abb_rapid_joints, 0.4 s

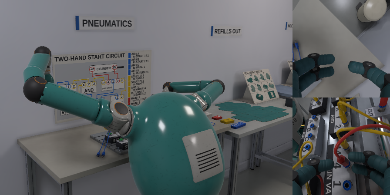R joints 65 97 -41 110 142 -75 29, 390 -245 927, -24 68 -69, 95 3 -30, 24, tips 0 -20 129, 12 18 130, -12 24 131. L joints 155 98 -104 99 -64 108 73, 433 383 1101, -1 0 -100, 76 65 -1, 21, tips 0 20 130, 12 -18 130, -12 -18 131. Torso joints 392. Base. Camera -955 918 1489, 75 -62 -24, -63 -78 2
T_ROB_R: MoveAbsJ [64.7,97.0,-41.4,110.1,142.0,-75.3,29.2], vmax, fine, tool0;
T_ROB_R: g_MoveTo 24.1;
T_ROB_R: Set_thumb [0.0,-19.7,129.3];
T_ROB_R: Set_index [11.5,18.5,130.3];
T_ROB_R: Set_middle [-11.5,24.5,131.5];
T_ROB_L: MoveAbsJ [155.1,98.1,-103.7,99.0,-64.3,107.6,72.6], vmax, fine, tool0;
T_ROB_L: g_MoveTo 21.2;
T_ROB_L: Set_thumb [0.0,19.9,129.7];
T_ROB_L: Set_index [11.5,-18.3,130.3];
T_ROB_L: Set_middle [-11.5,-18.5,130.6];
Set_torso [392.3];
Set_base [0.0,0.0,0.0];

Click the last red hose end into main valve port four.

T_ROB_R: MoveAbsJ [64.6,97.3,-41.3,110.5,141.9,-75.1,29.3], vmax, fine, tool0;
T_ROB_R: g_MoveTo 21.4;
T_ROB_R: Set_thumb [0.0,-19.6,129.4];
T_ROB_R: Set_index [11.5,18.3,130.3];
T_ROB_R: Set_middle [-11.5,19.2,130.5];
T_ROB_L: g_MoveTo 21.0;
T_ROB_L: Set_thumb [0.0,20.2,129.6];
T_ROB_L: Set_index [11.5,-18.2,130.4];
T_ROB_L: Set_middle [-11.5,-18.2,130.5];
